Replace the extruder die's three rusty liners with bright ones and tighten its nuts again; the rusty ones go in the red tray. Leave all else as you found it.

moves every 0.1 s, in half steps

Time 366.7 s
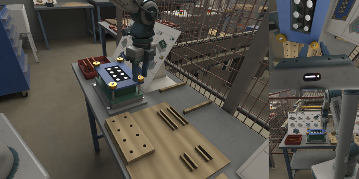C535 R505578381501600500568499573042e438480339

R494456497500462500500
R486462494500428500504
R472474485500402500500
R460482478501390501500
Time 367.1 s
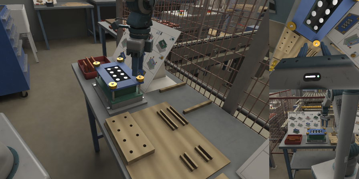C535 R502571379501600500523500597046e436477333

R451492472501386501500
R449496469500386500500
R444500467500384500500
R443500469500384500500
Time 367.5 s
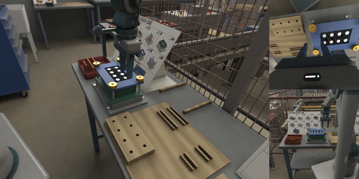C535 R491570373500600501447500585046e431472324

R446502469500384500500
R453506473500386500500
R462514481500396500500
R475518485500412500500
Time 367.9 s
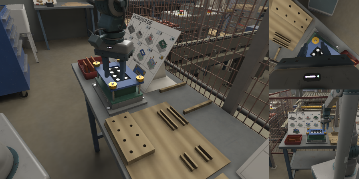C535 R482572369500600501403500526046e427469317

R486518491500436500500
R494514497500458500500
R497510500500480500500
hold
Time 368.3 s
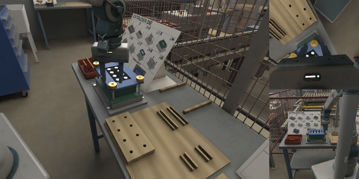C535 R481575368500600501400500500046e427469316

R500500500500500500500
hold
hold
R501508501
R501520501500502500500
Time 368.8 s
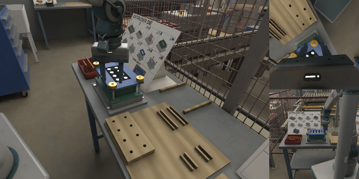C535 R481575368500600501400500500046e427469317

R503530503
R500530503
R499522501
hold
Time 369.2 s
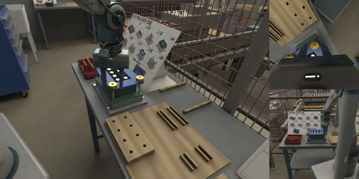C535 R481581369500600501400500501046e429470319

hold
hold
R501500499499522499472
R501500499499544499500
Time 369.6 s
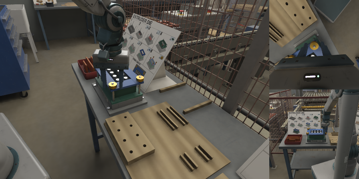C535 R481581368500600500400500505041e429470319

R500500500500558500500
R501500501500558500500
R501500501500558500500
R501500501500558500500
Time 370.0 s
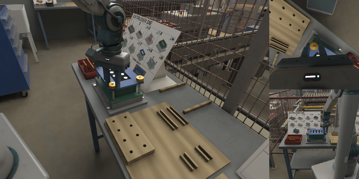C535 R481581368500600500410500543029e429470320

R501500501500560500500
R501500501500556500500
R501500501500544500500
R500500500500494500500
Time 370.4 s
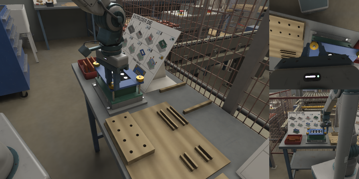C535 R481581369500600500430500572029e428470321

hold
hold
hold
hold
R500500500500510500500
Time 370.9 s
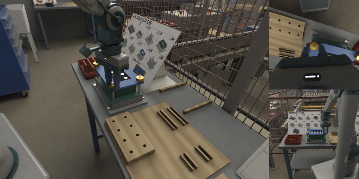C535 R481581368500600500424500565028e428470320

R500500500500522500500
R499500501500530500500
R500500500500492500500
hold
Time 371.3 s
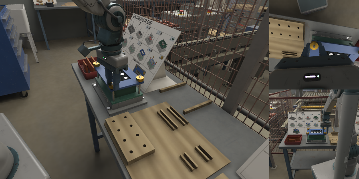C535 R481581368500600500430500571029e428470321

hold
hold
hold
R500500500500500500515
R500500500500500500513
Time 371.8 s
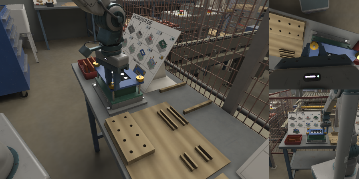C535 R481581368500600500426500567030e428470321

hold
hold
R500492500
R500478500
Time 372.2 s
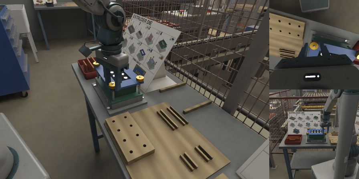C535 R481580368500600500426500567042e428470320

R499458499500500500505
R494440497
R492422494500500500512
R487408493
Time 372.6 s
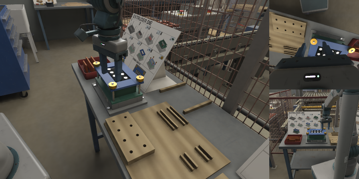C535 R480567368500600500426500567058e423468315

R483404491500500500508
R483412491
R487430493500500500503
R493452496
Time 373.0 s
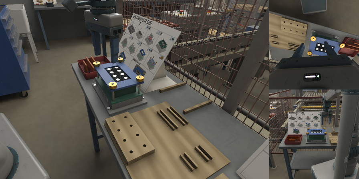C535 R477551366501600500426500567069e416466308

R496472498
R497488500
hold
hold
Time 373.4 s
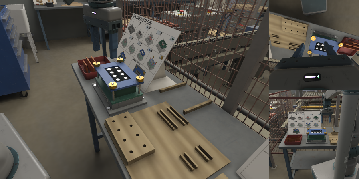C535 R476548366501600500426500567069e415466307

hold
hold
hold
hold
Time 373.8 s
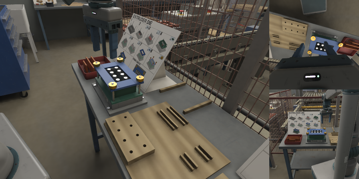C535 R476548366501600500426500567069e415466307

hold
hold
hold
hold
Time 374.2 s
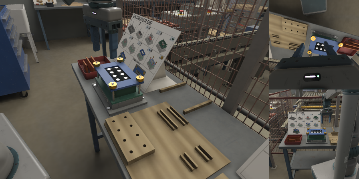C535 R476548366501600500426500567069e415466307

done
